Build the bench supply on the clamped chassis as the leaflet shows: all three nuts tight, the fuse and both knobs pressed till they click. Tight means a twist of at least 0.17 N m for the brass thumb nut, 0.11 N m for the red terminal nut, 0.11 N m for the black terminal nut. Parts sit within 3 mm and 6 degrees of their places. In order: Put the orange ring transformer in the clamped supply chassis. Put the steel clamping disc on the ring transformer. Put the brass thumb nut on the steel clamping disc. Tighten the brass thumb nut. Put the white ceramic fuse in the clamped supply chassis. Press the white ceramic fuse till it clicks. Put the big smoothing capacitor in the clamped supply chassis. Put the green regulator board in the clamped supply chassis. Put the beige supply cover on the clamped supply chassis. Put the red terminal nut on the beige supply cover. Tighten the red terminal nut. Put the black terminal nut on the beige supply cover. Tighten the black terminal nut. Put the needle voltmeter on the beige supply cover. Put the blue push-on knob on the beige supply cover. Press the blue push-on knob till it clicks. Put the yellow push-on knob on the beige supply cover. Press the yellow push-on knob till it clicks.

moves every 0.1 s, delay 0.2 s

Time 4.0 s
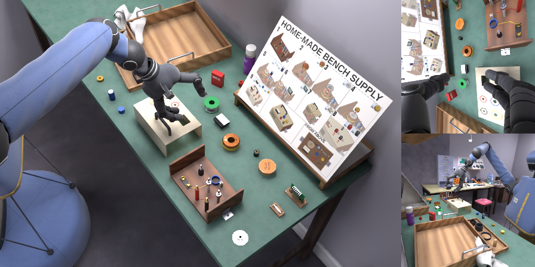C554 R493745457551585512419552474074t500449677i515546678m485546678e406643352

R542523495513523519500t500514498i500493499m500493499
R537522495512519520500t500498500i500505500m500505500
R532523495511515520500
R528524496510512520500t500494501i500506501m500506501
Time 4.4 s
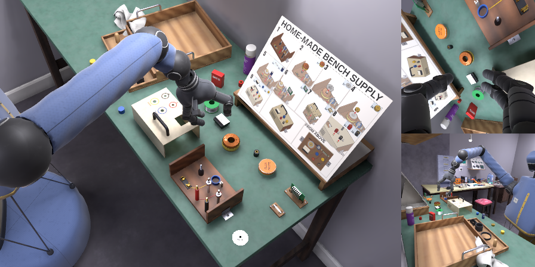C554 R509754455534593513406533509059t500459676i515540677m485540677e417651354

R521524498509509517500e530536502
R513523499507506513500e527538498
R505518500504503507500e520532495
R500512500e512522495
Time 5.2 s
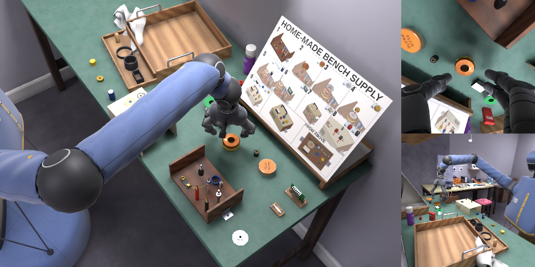C554 R520770453508596525404500529070t500453677i515546678m485546678e435674354

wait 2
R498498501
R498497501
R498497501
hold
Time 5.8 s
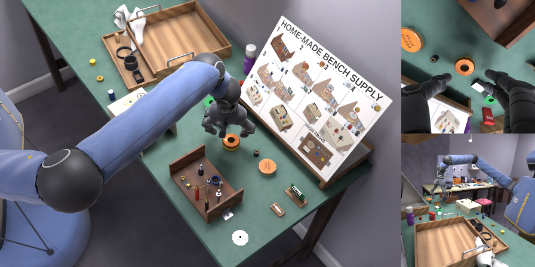C554 R519770453508596525404500529070t500453677i515546678m485546678e435674354

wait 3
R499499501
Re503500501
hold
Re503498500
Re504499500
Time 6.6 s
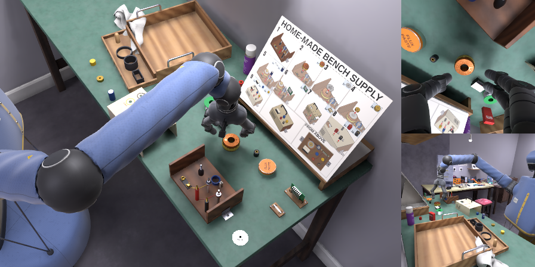C554 R519770453508597525404500529070t500453677i515546678m485546678e435674354

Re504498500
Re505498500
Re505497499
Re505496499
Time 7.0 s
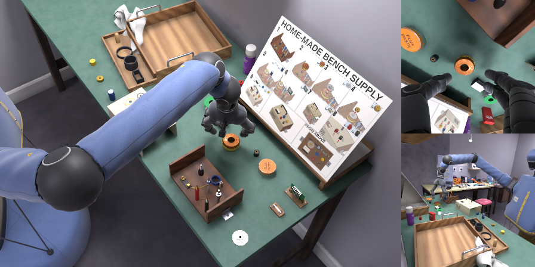C554 R519770453508597525404500529070t500453677i515546678m485546678e436671354

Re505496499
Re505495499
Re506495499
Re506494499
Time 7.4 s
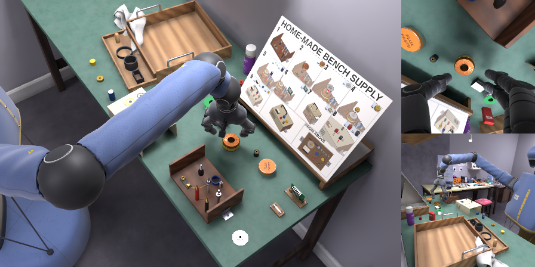C554 R519770453508597525404500529070t500453677i515546678m485546678e437668353

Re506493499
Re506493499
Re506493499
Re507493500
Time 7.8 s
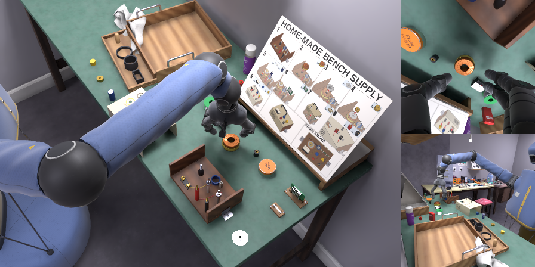C554 R519770453508597525404500529070t500453677i515546678m485546678e439664353

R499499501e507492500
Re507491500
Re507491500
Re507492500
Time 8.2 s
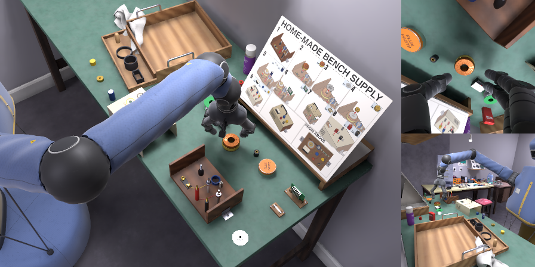C554 R519770453508597525404500529070t500453677i515546678m485546678e441660352

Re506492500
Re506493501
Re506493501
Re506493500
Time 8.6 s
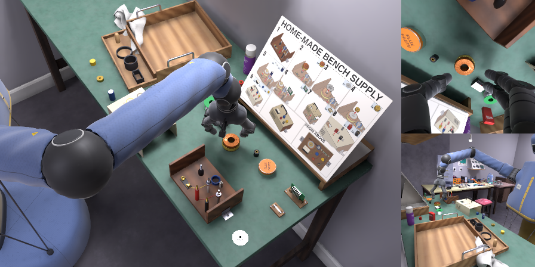C554 R519770453508597525404500529070t500453677i515546678m485546678e443655352

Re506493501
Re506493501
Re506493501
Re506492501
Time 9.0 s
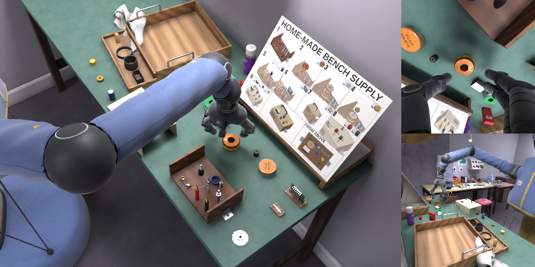C554 R519770453508597525404500529070t500453677i515546678m485546678e445651353

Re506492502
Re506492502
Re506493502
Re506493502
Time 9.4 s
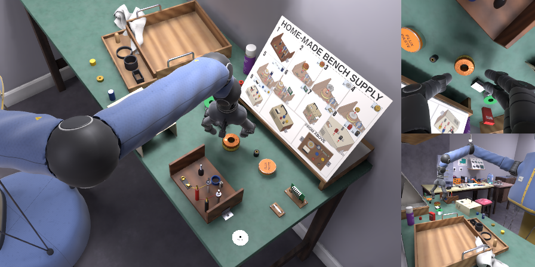C554 R519770453508597525404500529070t500453677i515546678m485546678e447646353

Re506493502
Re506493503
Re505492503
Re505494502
